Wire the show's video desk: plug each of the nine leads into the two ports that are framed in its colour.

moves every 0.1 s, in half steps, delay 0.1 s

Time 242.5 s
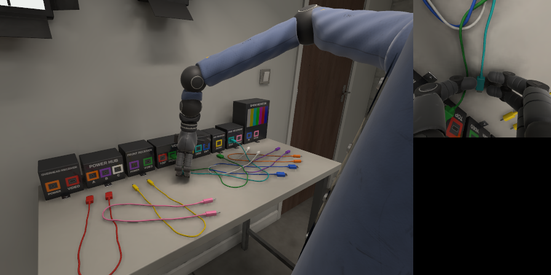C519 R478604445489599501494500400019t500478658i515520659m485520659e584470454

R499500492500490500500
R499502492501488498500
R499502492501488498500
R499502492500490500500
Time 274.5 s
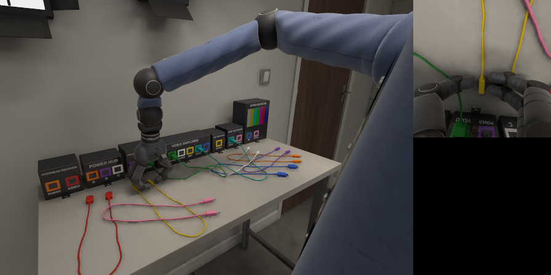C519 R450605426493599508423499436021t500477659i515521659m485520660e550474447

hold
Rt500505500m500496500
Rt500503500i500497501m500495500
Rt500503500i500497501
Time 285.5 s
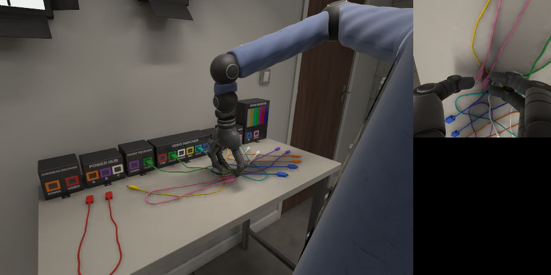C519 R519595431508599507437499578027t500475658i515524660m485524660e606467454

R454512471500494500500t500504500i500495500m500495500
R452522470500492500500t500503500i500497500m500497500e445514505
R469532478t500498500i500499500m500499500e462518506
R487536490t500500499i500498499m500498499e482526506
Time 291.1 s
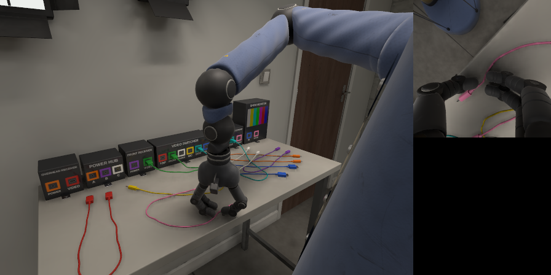C519 R507604385503600509403500526013t500481658i515517660m485517660e565470451

R510452533502512501500t500496500i500503500m500504500
R521458570500524500500m500503500
R533474604500536500500
R537490621500540500500e624510513
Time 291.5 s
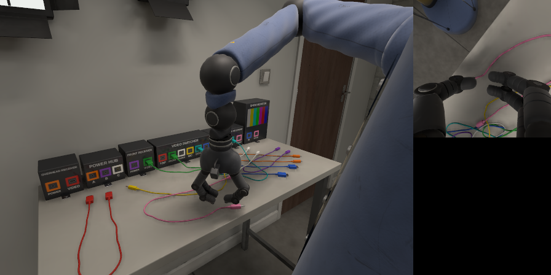C519 R509595392503599509406500534021t500477658i515521660m485521660e576464451

R538498626501542498500e617512510
R533498623501542498500e603512505
R530498607501536498500e583514501
R526496589503530500500e564512499
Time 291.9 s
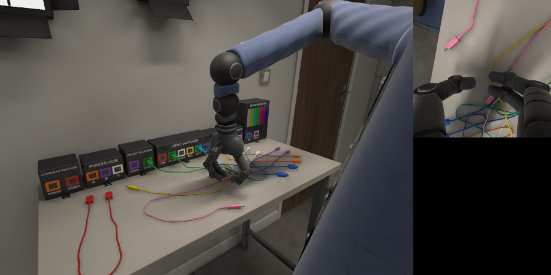C519 R517595419506600507420501560022t500477658i515521660m485522660e601466453

R519498566503522500500e544510499
R512498543503516500500
R506496522
hold
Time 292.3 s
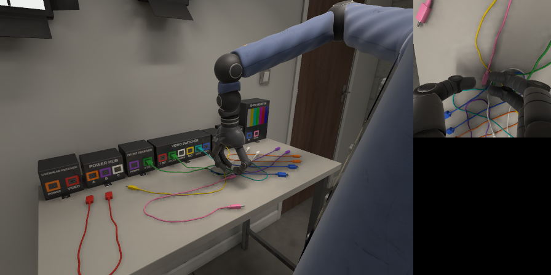C519 R522595434508600506432501574022t500477658i515521660m485522660e611467453

R500498497
hold
R497498495t500504501i500497500m500496500
R483500489t500503500i500499500m500499500
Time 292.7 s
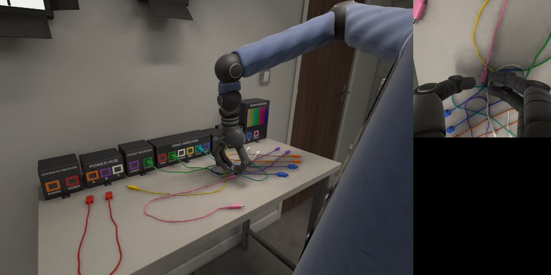C519 R522595435508599506433501574022t500477658i515521660m485522660e612467453

R465502480t500503500i500498500m500498500
R447510471m500499499
R439518465t500503499i500497499m500497499e431508507
R456530475t500499500i500499500m500499500e447516506
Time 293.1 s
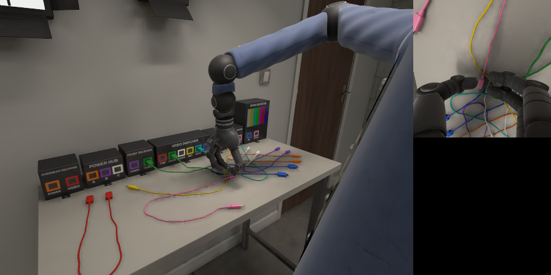C519 R516596432508599507433500574016t500480658i515519660m485519660e603468454

R480540487t500502499i500498499m500498499e474526507
R497538495t500499500i500500501m500500501
R501526498t500502499i500498499m500498499
R500512497t500500501i500500501m500500501
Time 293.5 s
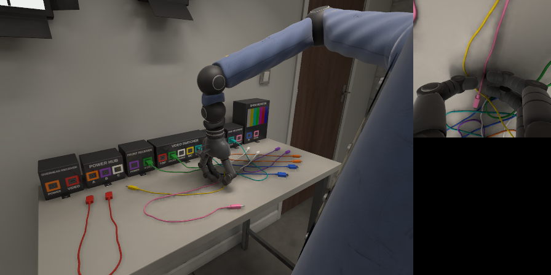C519 R510604429508599507433501574013t500481658i515517659m485517659e594472455

hold
Rt500502501i500499502m500497500
Rt500504501i500497502m500495500
R500502497m500495500
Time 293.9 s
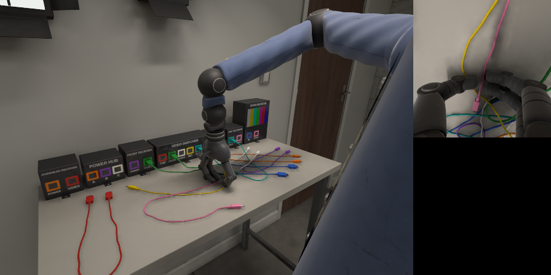C519 R510605429508599507433500574012t500482658i515516658m485517660e594473455

Rt500504500i500497501m500495500
Rt500504500i500497501m500495500
Rt500504500i500497501m500495500
Rt500504500i500497501m500495500
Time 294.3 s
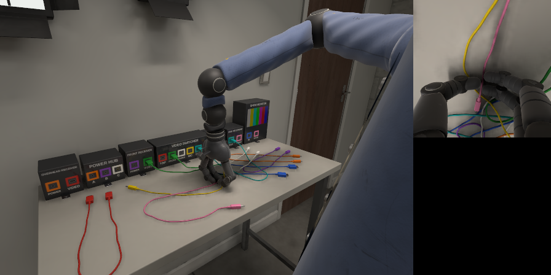C519 R510605429508599506433500574002t500487658i515512659m485510660e594473455

Rt500504500i500497501m500495500
Ri500497502m500495500
Rt500499500i500497501
Ri500496501
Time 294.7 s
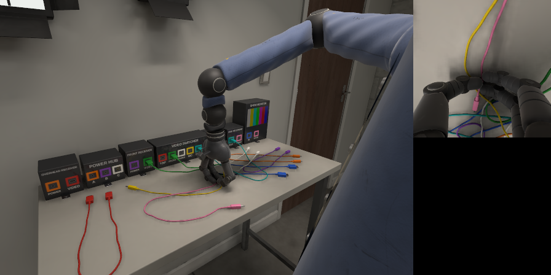C519 R510605429508599506433500574000t500489659i515509659m485506661e594473455

Ri500496501
Ri500496501
Ri500501501m500498499
Rt500503499i500499500m500496498
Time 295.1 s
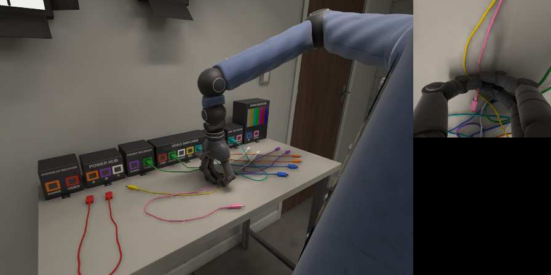C519 R509605429508600506433500574000t500488659i515505659m485504661e594473455

Rt500506497i500498499m500495497
Ri500497498m500494496
Rt500506497i500497499
hold
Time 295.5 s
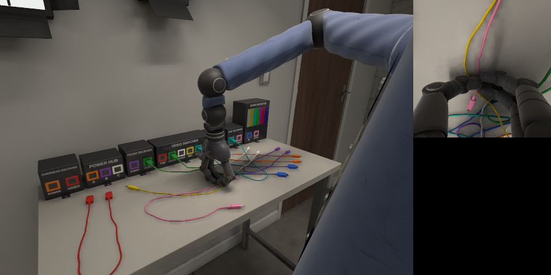C519 R510605429508599506433500574000t500489658i515505658m485504660e594473455

hold
hold
R500486497
R501470496
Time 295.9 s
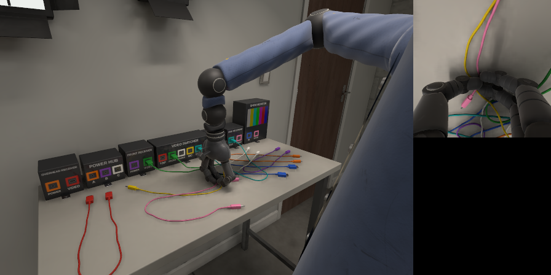C519 R510605428508599506433501574000t500489658i515505659m485504660e594473455

R511464483500494500500m500494497
R522470466500486500500e521482496
R530482452500480500500e518486496
R532490443500476500500e512494497
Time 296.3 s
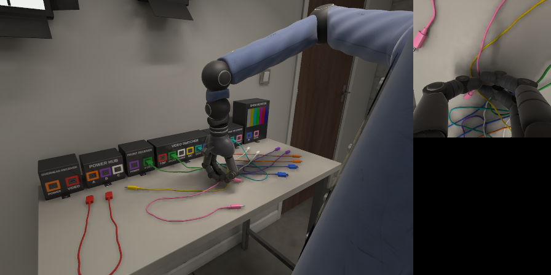C519 R513599424507600507428500569000t500489658i515505659m485504660e597469454

R535498439500474500500t500506497e516500500
R537500440500474500500
R536504444500476497500
R530512452500480497500i500496498
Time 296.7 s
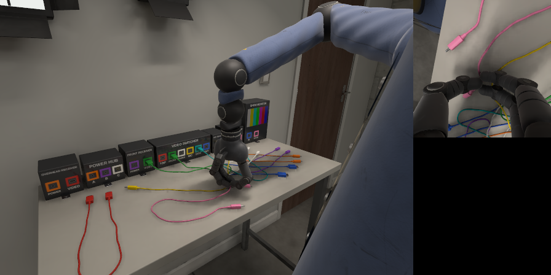C519 R520599412505600509416500555000t500489659i515505659m485504661e599468454

R516522470498488499500
R505526487
R500516497t500503497i500500499m500499497
R498504499t500497499i500507500m500507499
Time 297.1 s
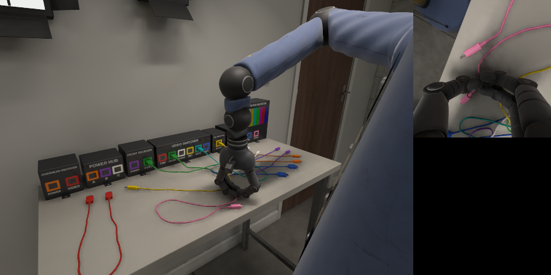C519 R524604407505600508412501548000t500489659i515505659m485504661e598471455

Rt500493500i500511501m500512500
Rt500492501i500510501m500512501
Rt500495501
Rm500503500
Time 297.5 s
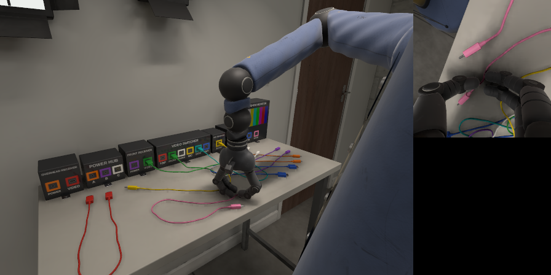C519 R524604408505600508413501548010t500483658i515515660m485515660e598472455

hold
R500494497t500498500i500502500m500502500
R500476497e511484496
R500458497e516470492
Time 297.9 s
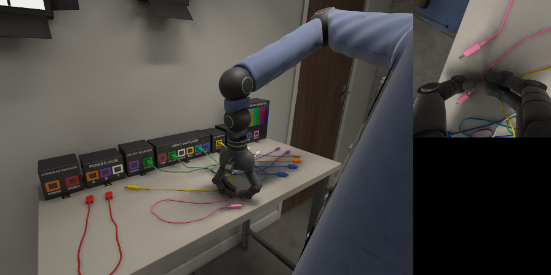C519 R524603408505600508413501549014t500481658i515517660m485517660e598472455

R500452497
R500460497
R500476497
hold
